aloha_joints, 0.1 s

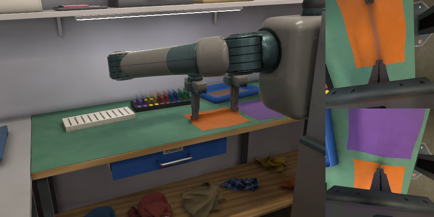R joints 77 21 -88 119 -102 94 10, 463 -24 31, 0 -1 -100, -100 4 0, 2. L joints 80 43 -91 127 79 -88 -8, 469 178 31, 0 0 -100, -100 4 0, 2. Torso joints 656. Base. Camera -659 789 534, 87 -35 -34, -39 -92 -4
[1.392, 0.751, -1.596, 2.219, 1.371, -1.535, -0.135, 0.02, 1.336, 0.362, -1.532, 2.076, -1.788, 1.643, 0.169, 0.02, 0.656, 0.000, 0.000, 0.000]

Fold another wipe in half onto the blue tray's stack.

[1.433, 0.751, -1.568, 2.230, 1.431, -1.564, -0.128, 0.01, 1.373, 0.359, -1.500, 2.088, -1.734, 1.668, 0.182, 0.03, 0.656, 0.000, 0.000, 0.000]
